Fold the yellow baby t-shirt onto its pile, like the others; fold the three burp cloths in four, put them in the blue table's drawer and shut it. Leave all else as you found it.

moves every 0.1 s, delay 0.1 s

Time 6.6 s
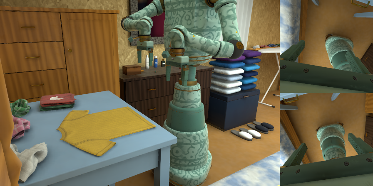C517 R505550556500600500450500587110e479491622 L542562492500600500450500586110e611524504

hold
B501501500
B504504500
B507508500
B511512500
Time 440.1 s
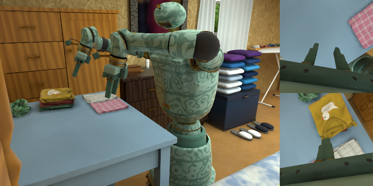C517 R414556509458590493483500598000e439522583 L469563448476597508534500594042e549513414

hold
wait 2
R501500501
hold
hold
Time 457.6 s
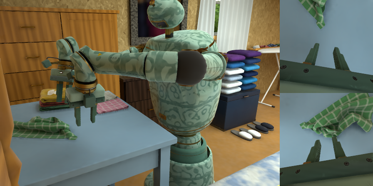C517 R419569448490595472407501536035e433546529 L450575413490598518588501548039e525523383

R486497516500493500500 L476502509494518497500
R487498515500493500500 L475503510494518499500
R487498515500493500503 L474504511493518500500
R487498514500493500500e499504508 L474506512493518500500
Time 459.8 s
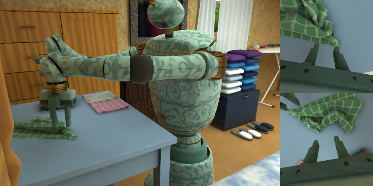C517 R407568461497595470401502514041e431547538 L429584423500600500600500495039e500529409

L507514502500498499500
L505514502
L503513501
L502510501
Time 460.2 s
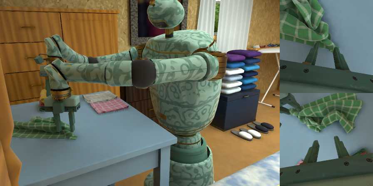C517 R407568461497595470401502514041e431547538 L430590424500600500600500497039e501532407

L501508501
L501504500
L501501500500500501497
hold
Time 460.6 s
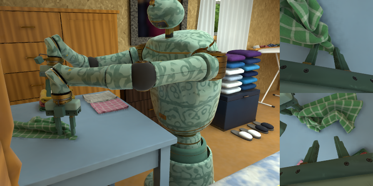C517 R407568461497595470401502514041e431547538 L431593424500600500600500497036e501534407

hold
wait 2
L500501501
L500504501500500499503
L500505501
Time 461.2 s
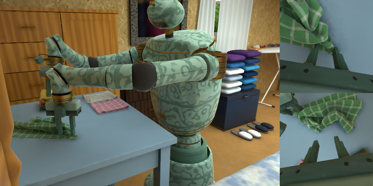C517 R407568461497595470401502514041e431547538 L431594424500600500600500497039e501534407

L500505500
L501504500500500500497
L501504500
hold
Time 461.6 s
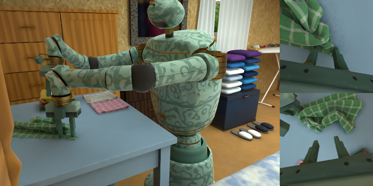C517 R407568461497595470401502514041e431547538 L431595424501600500600499496036e500535408

hold
L500504500500499500496
hold
L500503500500500501500
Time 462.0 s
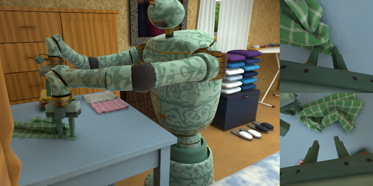C517 R407568461497595470401502514041e431547538 L431595424501600500600499497032e500535408

hold
L500503500500500501494
hold
L500503500500500500500
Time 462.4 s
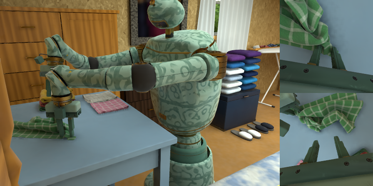C517 R407568461497595470401502514041e431547538 L431595424500600500600500497027e500535408

hold
L500503500500500500494
hold
L500503500500500500497
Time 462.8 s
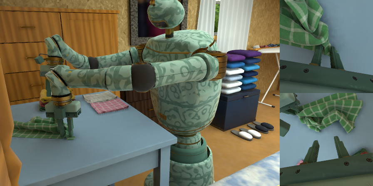C517 R407568461497595470401502514041e431547538 L431595424501600500600499497021e500535408

hold
L501504500500500501496
hold
L500503500
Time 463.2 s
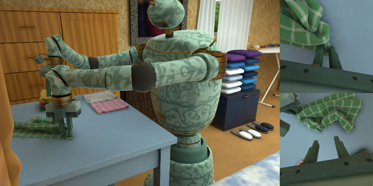C517 R407568461497595470401502514041e431547538 L431595424500600500600500497015e500535408

hold
L501503500500500500492
L501504500500500500492
hold
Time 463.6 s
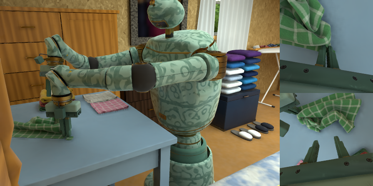C517 R407568461497595470401502514041e431547538 L430594424500600500600500497006e500535407

L501503500
hold
L501504500
hold
hold
hold
L501503500
hold
hold
L501504500
hold
hold
hold
L501503500
hold
hold
L501504500
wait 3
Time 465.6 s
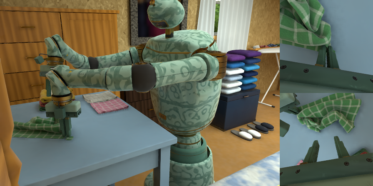C517 R407568461497595470401502514041e431547538 L430594424500600500600500497006e500535407

L501503500
hold
hold
L501504500
hold
hold
hold
L501503500
hold
L501504500
hold
hold
L501503500
hold
L501504500
hold
hold
L501503500
hold
L501504500
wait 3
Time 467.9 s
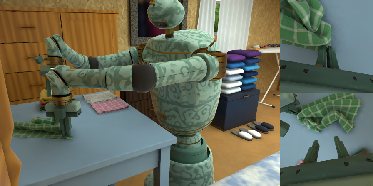C517 R407568461497595470401502514041e431547538 L430594424500600500600500497006e500535407

L501503500
hold
L501504500
hold
hold
L501503500
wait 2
L501500500500500500504
L501501500
hold
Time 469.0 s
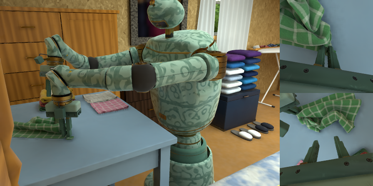C517 R407568461497595470401502514041e431547538 L430594424500600500600500497009e501535407

hold
L501501499500500499495
L500501500500500499495
L500501500500500500500
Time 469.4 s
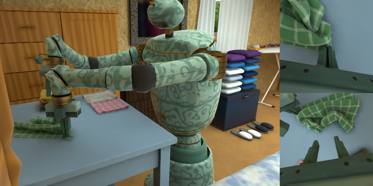C517 R407568461497595470401502514041e431547538 L430594424501600500600499497003e500535408

L501501500
hold
hold
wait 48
R500499501500499501500 L505498500500499500500
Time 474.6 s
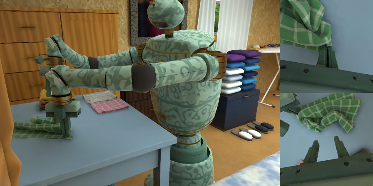C517 R407568461497595470401502514041e431547538 L430594424500600500600500497003e500535407

R499500501500498501500 L511495500
R500500500500497501500 L518495501500498500500
R502501498499497501500 L523496502500496500500
R504501495499497501500 L527498502500496500500
